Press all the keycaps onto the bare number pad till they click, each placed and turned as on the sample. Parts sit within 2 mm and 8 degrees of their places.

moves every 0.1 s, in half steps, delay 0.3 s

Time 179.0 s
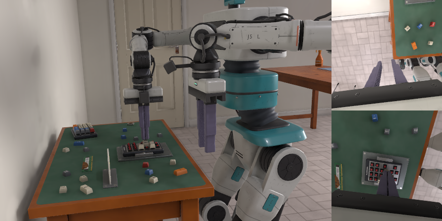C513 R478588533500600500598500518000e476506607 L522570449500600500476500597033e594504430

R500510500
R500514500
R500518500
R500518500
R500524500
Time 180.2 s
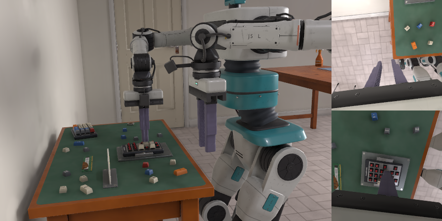C513 R478591533499600500598501518000e476507606 L522570449500600500476500597033e594504430

R497462568498470499500 L388488513499534506500e398478498
R495466598500460500500 L376486516498538508500
R494470618503456499500 L374486515499540506500
R494472627503452499500 L375488518501540507500
R494472627501452498500 L375488518501540507500
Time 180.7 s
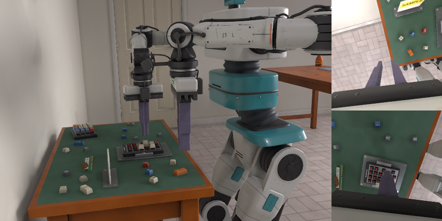C513 R478585541500600499596501529008e474504615 L504569451498600500495500600030e577502429

R494472627501452498500 L376488516501540507500
R494472629503452499500e544482623 L376492516500538509500e401490546
R494476629503452499500e556486620 L383514515500538509500
R494480629503452499500 L394538514501540507500
R494482629503452499500 L417576510501540507500
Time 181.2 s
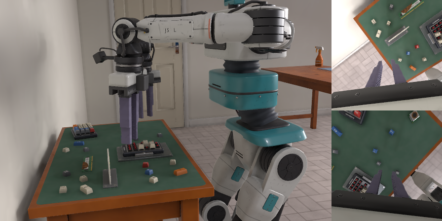C513 R477577574499600499574501567033e478499649 L470565456494600503533499594030e547499436

R494486631503452499500 L438600507503538508500
R494486631503452499500 L458596504502532505500
R493486631503452499500 L472576502500526504500
R493488631503452499500 L482550500500518504500
R494490627503454499500 L492530498500510504500
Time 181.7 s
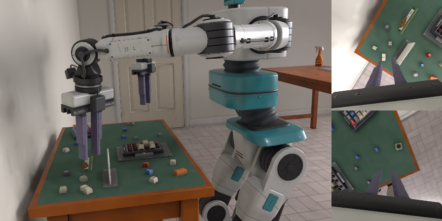C513 R476572609499600499538501593033e499499681 L445579460491599509565499576030e526506450

R495492607503460499500 L496514498
R497498581503468499500
R497504550503480499500
R497508523503488499500
R498506508
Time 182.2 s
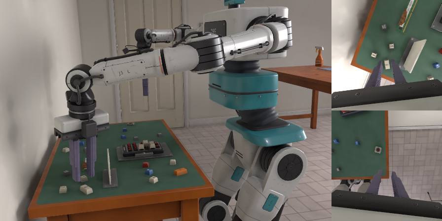C513 R475569642500600499496501600033e526504697 L441592461491599511575500566030e522513456

hold
hold
L500516500500500500496
L501530498
L500532500500502500500
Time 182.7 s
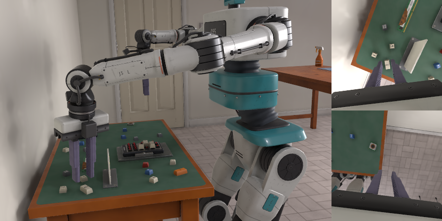C513 R474570648500600500485500599033e530504698 L441592461490599511575500566030e522513456

L500522500
L500514500500500500500
L501506498
L500502500
L500502500500500500489
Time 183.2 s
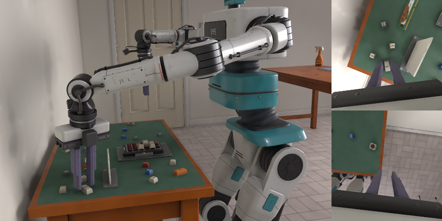C513 R474570648500600500485500599033e530504698 L441598461490599511576500565026e521516457

hold
hold
hold
L500484500
L501462503
L509436513500506500500e515460479
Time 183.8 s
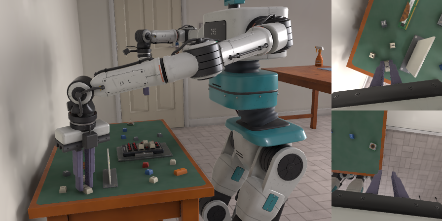C513 R474570648500600500485500599033e530504698 L441598461490599511575500566016e521517457

L519416530500512500500e516450472
L526398538500516500500e523450471
Re500496500 L531392545501518498500e523450476
L539408560501518498500e523454480
L553442578501520498500
